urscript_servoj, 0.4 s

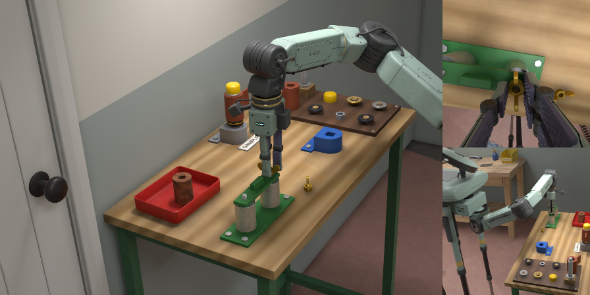R joints 15 116 -76 96 -62 99 71, 592 304 109, 0 1 -100, 28 -96 -1, 21. Torso joints 554. Base. Camera -223 1352 867, 59 -65 -47, -76 -64 -7
servoj([0.2549, 2.0247, -1.3269, 1.6786, -1.0846, 1.7351, 1.2370])
rq_move(211)
set_torso([0.554])
set_base([0.000, 0.000, 0.0000])

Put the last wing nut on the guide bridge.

servoj([0.2557, 2.0243, -1.3266, 1.6787, -1.0851, 1.7353, 1.2358])
rq_move(183)
set_base([0.000, 0.000, 0.0001])
